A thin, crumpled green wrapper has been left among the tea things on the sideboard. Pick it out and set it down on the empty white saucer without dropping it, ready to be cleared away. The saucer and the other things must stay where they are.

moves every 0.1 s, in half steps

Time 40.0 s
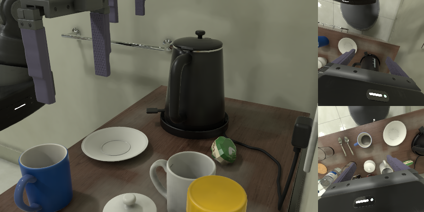C525 R473541362500600500547500588110e389464371 L483532455500600500547500588110e405454487

R498498501500500500460 L498498501
R509504505501492497460
R524514516499480494460
R538520523500472489500
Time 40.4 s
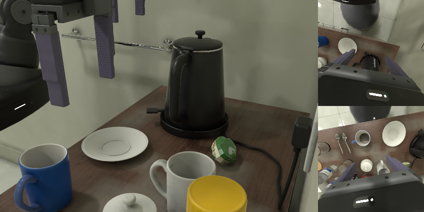C525 R476542363502600500540499591106e391465371 L483531455500600500547500588110e405454487

R544522527501468487460
R546524526501466487500
R547524528501466487500
R549524527501466487500
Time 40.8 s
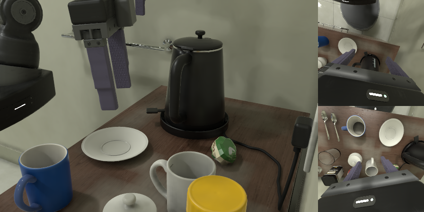C525 R488548370512599503512496599066e395468371 L483532456500600500547500588110e405454487

R547524528501464487500
R547524528499466487500
R547524530500466485500
R547524530500464485500
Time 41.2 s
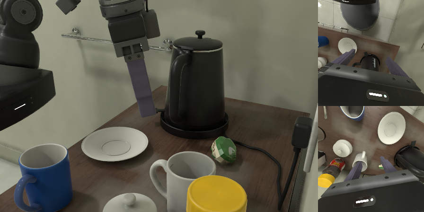C525 R498554375519598506488496599066e401471370 L483532456500600500547500588110e405454487

R547524528501466487500
R547526528501466487500
R547526530501466487500
R547524530501466487500
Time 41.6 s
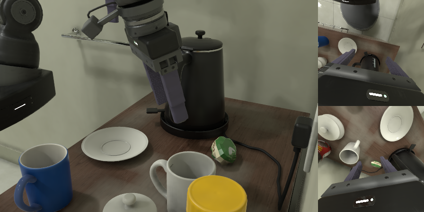C525 R510560383527595514458498591066e408477369 L483532456500600500547500588110e405454487

R546524531501464487500
R545526529500466485500
R547526530500466485500
R547524530501466487500
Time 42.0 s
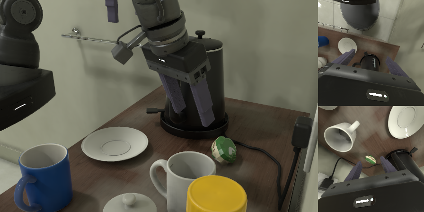C525 R521566389531592522435504576066e416486368 L483531456500600500547500588110e405454487

R546526531501466487500
R546528531501466487500
R545528529501466487500
R540524527501468487500
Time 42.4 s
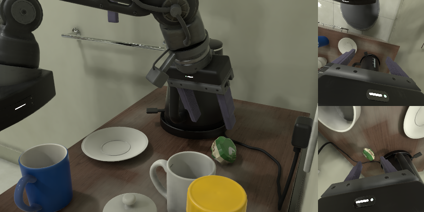C525 R531573396532589531418510557066e424499370 L483532456500600500547500588110e405454487

R534518523500474489500
R520512516499484494500
R506504508500494496500
hold
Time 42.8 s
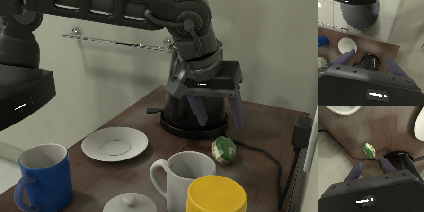C525 R535575399533588534413514548066e429507372 L483532456500600500547500588110e405454487

hold
hold
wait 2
R496496500
hold
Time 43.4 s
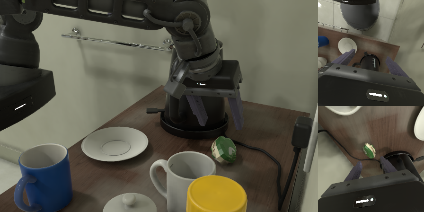C525 R535575399533588534413514548066e428507372 L483532456500600500547500588110e405454487

hold
R498504501501500502505
R503526501501504506500
R508548503501508508500
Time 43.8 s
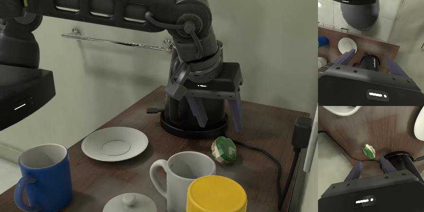C525 R536577399531589534414512549066e430509374 L483531456500600500547500588110e405454487

R510556504501506506500
R508552503500504504497
R504542505500502500497
R503534503
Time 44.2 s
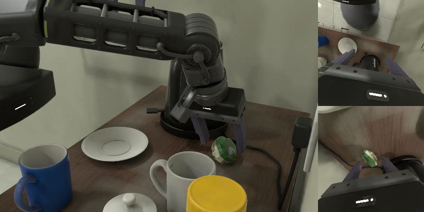C525 R538589400529589534415508552071e433520378 L484532456500600500547500588110e405454487

R503526501500500500500
R501520502
R499508503500500500497
hold
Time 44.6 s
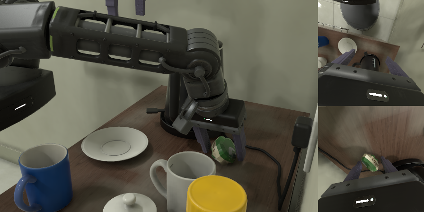C525 R538594400529590534415508552068e434525380 L483532456500600500547500588110e405454487

hold
hold
R497498499499500498497
hold
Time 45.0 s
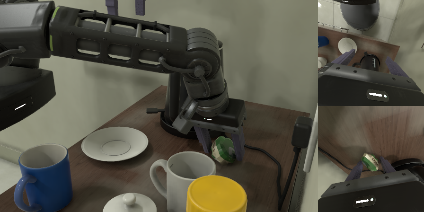C525 R539594400529590533415509552062e434524380 L483532456500600500547500588110e405454487

R497498499500500500497
hold
R496498502500500500497
hold
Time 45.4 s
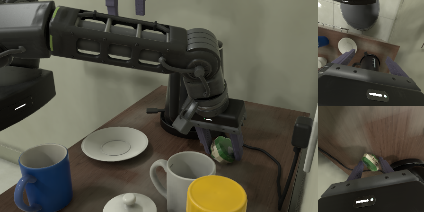C525 R539594400529590533415508552056e434524380 L483532456500600500547500588110e405454487

R497498499500500500497
hold
R498498501500500500497
hold
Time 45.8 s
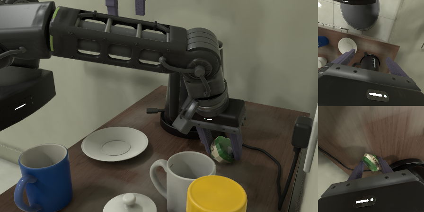C525 R539594400529590533415508552052e434525381 L483532456500600500547500588110e405454487

R496498500500500500497
R496498500500500500497
R497498499500500500497
R497498499500500500497
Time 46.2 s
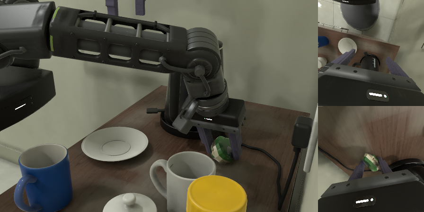C525 R539594400529590533415508552049e434525381 L483532456500600500547500588110e405454487

R497498499501500497497
R497498499501500497497
R496498500500500500497
R496498502500500500497
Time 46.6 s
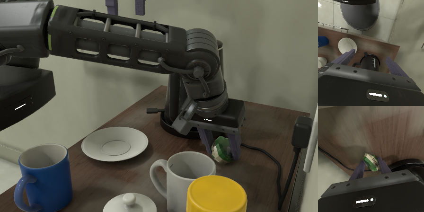C525 R539594400530589534415509552047e434524379 L483532456500600500547500588110e405454487

R498498501500500500497
R498498501500500500497
R496498502500500500497
R497498499500500500497
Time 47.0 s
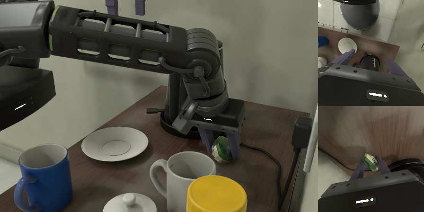C525 R539594400529589534415508552044e434524380 L483532456500600500547500588110e405454487

R497498499500500500497
R496498502500500500497
R497498499500500500497
R497498499500500500497
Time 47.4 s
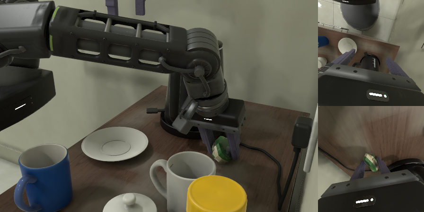C525 R539594400529590534415508552043e434525380 L483532456500600500547500588110e405454487

R496498502500500500497
R496498500500500500497
R497498499500500500497
R497498499500500500497
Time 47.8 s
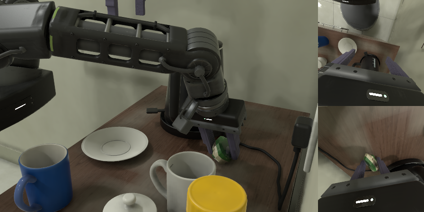C525 R539594400529590534415508552041e434525381 L483532456500600500547500588110e405454487

R496498502499500498497
R497498499499500498497
R497498499500500500497
R498498501500500500497
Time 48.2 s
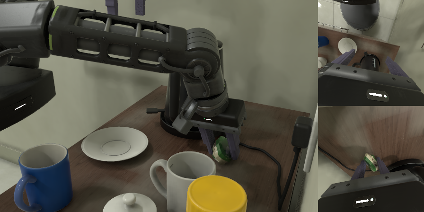C525 R539594400529590533415509552040e434524380 L483532456500600500547500588110e405454487

R498498501500500500497
R497498499500500500497
R496498500500500500497
hold
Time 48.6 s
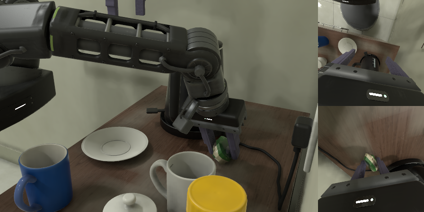C525 R539594400529590533415509552040e434525380 L483532456500600500547500588110e405454487

R497498499500500500497
R497498499
R496498502502500499497
hold
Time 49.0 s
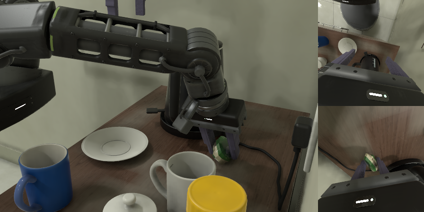C525 R539594400529589534415508552039e434525380 L483532456500600500547500588110e405454487

R497498499500500500497
hold
hold
R496498500500500500497
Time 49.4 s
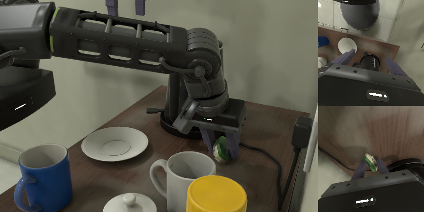C525 R539594400529590534415508552039e434525380 L483532456500600500547500588110e405454487

hold
hold
hold
R498498501500500500497
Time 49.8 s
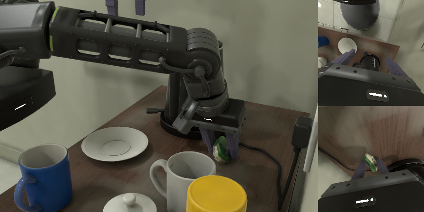C525 R539594400529590534415508552039e434525380 L483532456500600500547500588110e405454487

R497496499
R492472497
R489442494
R485418491
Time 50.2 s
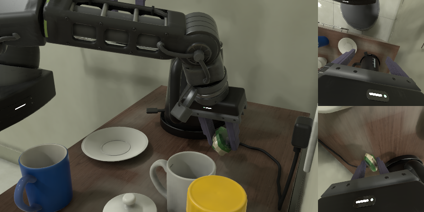C525 R537586399529590533415508552039e433520378 L483532456500600500547500588110e405454487

R483412492
R487438495
R493478499
R497498499
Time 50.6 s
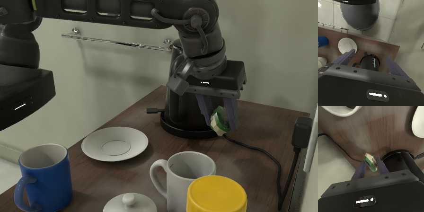C525 R536575398529590533415508552039e431512377 L483532456500600500547500588110e405454487

hold
R493498499
R472500495
R447504488499498498500
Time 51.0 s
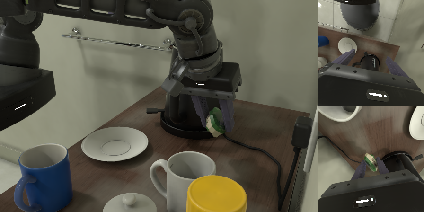C525 R532576397529590533415508552039e429508373 L484532456500600500547500588110e405454487

R428506483499496498500
R411508486500494500500
R397510492499492503500
R391510505499492503500
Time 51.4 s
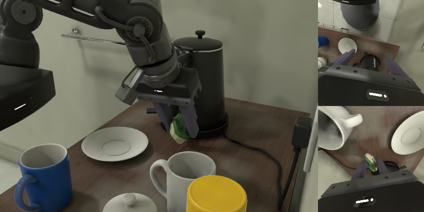C525 R515578395529590534413509549039e416491361 L483532456500600500547500588110e405454487

R392510518499492503500
R396508531499492503500
R401510544499492503500
R407514553499490503500
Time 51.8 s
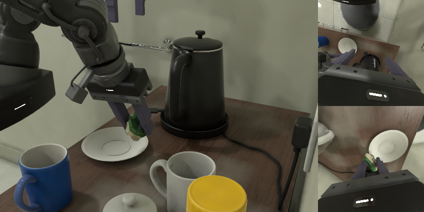C525 R491580402526590534410510543039e403479358 L483532456500600500547500588110e405454487

R417520551499490503500
R437526540
R456532525501496502500
R477534512
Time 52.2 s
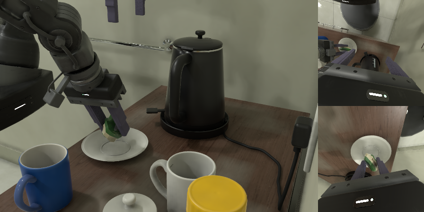C525 R478587410524590535408509539039e399475359 L483532456500600500547500588110e405454487

R493534503
R498528501
R500518500
R497508499
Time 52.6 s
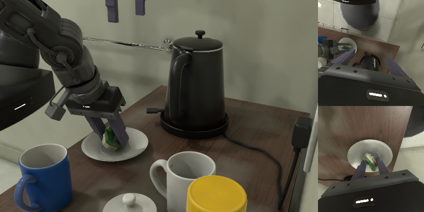C525 R478592410523590536408508539039e402478359 L483532456500600500547500588110e405454487

hold
hold
hold
R498498501498500501524
hold
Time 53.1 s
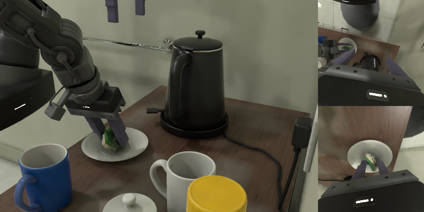C525 R478592410523591535408508539039e402478359 L483532456500600500547500588110e405454487

hold
hold
hold
hold
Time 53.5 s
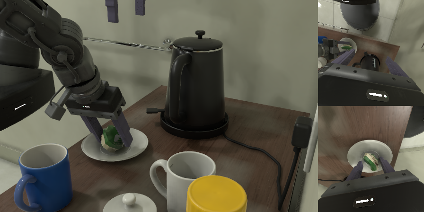C525 R478592410523591535408508539063e402478359 L483532456500600500547500588110e405454487

hold
hold
R497492499
R497476497
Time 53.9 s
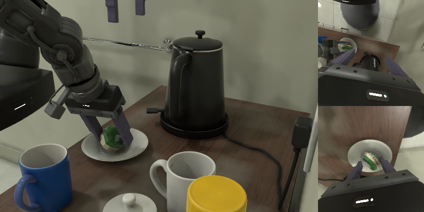C525 R478592410523591535408508539063e402477359 L483532456500600500547500588110e405454487

R495454493
R492432491
R491414489
R490406487
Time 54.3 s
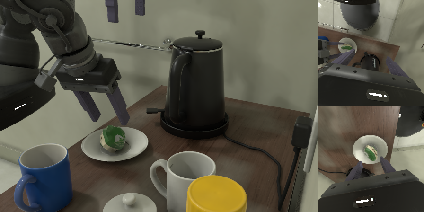C525 R477575407523591535408509539063e393472359 L483532456500600500547500588110e405454487

R491410489
R492426491
R493444494
R497470497
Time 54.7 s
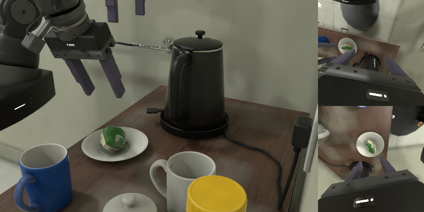C525 R475560405523591535408509539063e384467360 L483532456500600500547500588110e405454487

hold
hold
hold
hold
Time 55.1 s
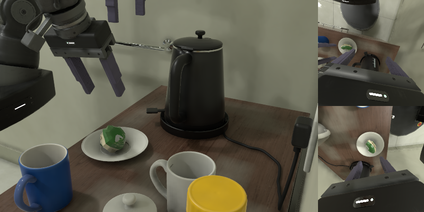C525 R475560405523591535408508539063e384467360 L483532456500600500547500588110e405454487

hold
hold
hold
hold
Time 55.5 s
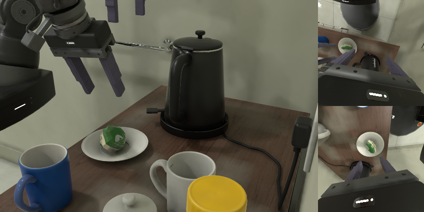C525 R475560405523591535408508539063e384467360 L483532456500600500547500588110e405454487

done
